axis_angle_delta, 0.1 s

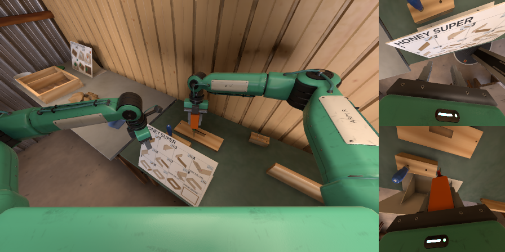R 573 -28 1072, -24 4 -97, -12 -99 -1, 42. L 442 189 1087, 0 0 -100, -86 -51 0, 48. Base. Head 0 50. Camera 134 1 1569, 64 0 -77, 0 -100 0

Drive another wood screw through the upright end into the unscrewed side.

right position: 0.4 -5.3 1.2; rotation: -0.01 -0.10 1.00 7.3; gripper: 3.2
left position: 0.0 0.0 0.0; rotation: 0.96 -0.29 0.00 0.1
base: 0.0 0.0 0.0
